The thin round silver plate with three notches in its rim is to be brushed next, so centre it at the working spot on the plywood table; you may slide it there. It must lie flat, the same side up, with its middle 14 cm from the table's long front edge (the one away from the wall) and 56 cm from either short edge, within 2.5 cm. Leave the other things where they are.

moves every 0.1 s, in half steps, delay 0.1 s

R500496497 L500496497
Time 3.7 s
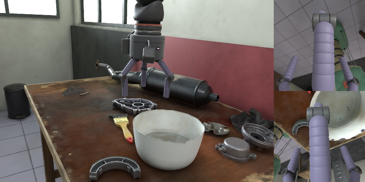C517 R507539382500600500585500553102e461409352 L317537426500600500585500553102e313433350

R509496502
R524496511501504498500
R550498526501506498500
R575498543502510497500
R595498554502512497500 L500498497
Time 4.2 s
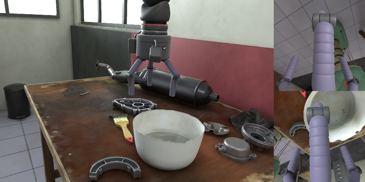C517 R513539386501600500586499551102e464411353 L317536426500600500585500553102e313433350

R606498559502514497500
R609498562502514497500
R609500562504514495500
R607502561504514495500
R607502561504514495500
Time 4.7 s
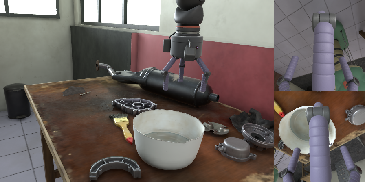C517 R540540402503600502592497540102e479426362 L317537426500600500585500553102e313433350

R609504562504514495500
R609504562504512495500
R603506560504510495500
R595508554
R580508544502504497500
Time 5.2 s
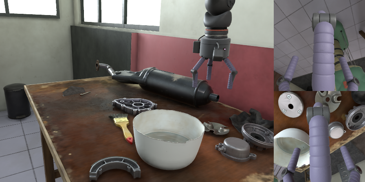C517 R562541415505600503595494532102e489444369 L317537426500600500585500553102e313433350

R558506533
R535502520
hold
R504496501
hold
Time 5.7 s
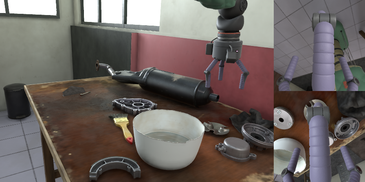C517 R573543421506600503595493531102e496466373 L317537426500600500585500553102e313433350

hold
hold
hold
R496496495
R495494494
R496494492
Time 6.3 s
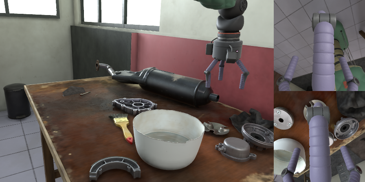C517 R573543421506600504595493531102e496466373 L317537426500600500585500553102e313433350

hold
R496496495
hold
hold
hold
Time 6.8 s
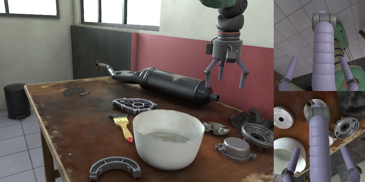C517 R572543421506600504595493531102e496465372 L317537426500600500585500553102e313433350

R498500496 L500500497
R498512496e503528502 L500512497e502518504
R498528496e503546502 L500528497e502536504
R498544496e503560502 L500546497e502552504
R498554499e503566502 L500556497e502560504
R498556499e503566502 L500556497e502560504
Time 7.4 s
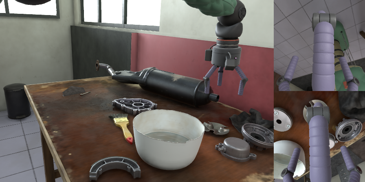C517 R573551421506600503595493531102e496473372 L317545426500600499585500553102e313440350

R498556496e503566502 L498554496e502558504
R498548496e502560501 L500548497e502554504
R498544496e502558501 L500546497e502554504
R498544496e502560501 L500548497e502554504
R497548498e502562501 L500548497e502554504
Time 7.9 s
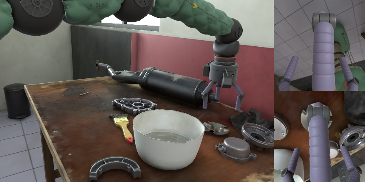C517 R572563421506600504595493531102e496485373 L317557426500600500585500553102e312452350

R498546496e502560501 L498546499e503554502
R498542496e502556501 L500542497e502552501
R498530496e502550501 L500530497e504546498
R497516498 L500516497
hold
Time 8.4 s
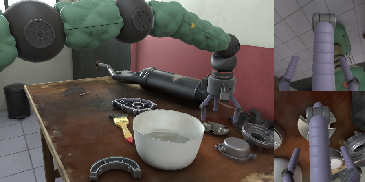C517 R572573421506600503595493531102e496495372 L317567426500600499585500553102e313463350

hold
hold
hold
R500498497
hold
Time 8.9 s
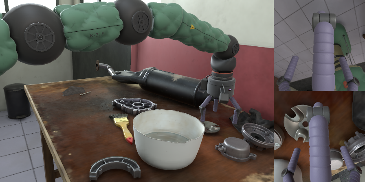C517 R572573421506600504595493531102e496495372 L317567426500600500585500553102e313463350

R494498498499496502500
R486500502499490502500
R477504507499482504500
R471508511498476506500
R471516511495474506500
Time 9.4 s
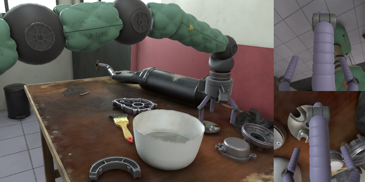C517 R570573422504600503592495538102e495495373 L317567426500600500585500553102e313463350

R474522510496478505500
R479532507498484503500
R488536503
R493536499
R497528498
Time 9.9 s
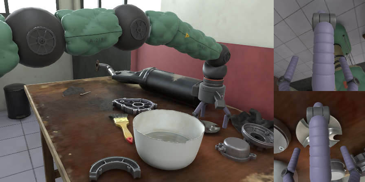C517 R566581424501600501587499550102e494498375 L317567426500600500585500553102e313463350

R497516498
hold
hold
hold
R500496497500500500460
R500496497500500500460
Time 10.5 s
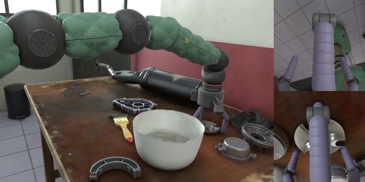C517 R565584425501600501587499550102e495501376 L317567426500600500585500553102e313463350

R498496496500500500460
R498496496
R498496496500500500460
R498496496500500500490
R500490497501500498490
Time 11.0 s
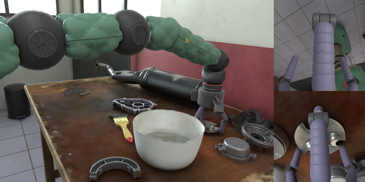C517 R565584424501600501587499550090e495501376 L317567426500600500585500553102e313463350

R500476497501500498490
R497454498
R492428497
R487416497
R480422500
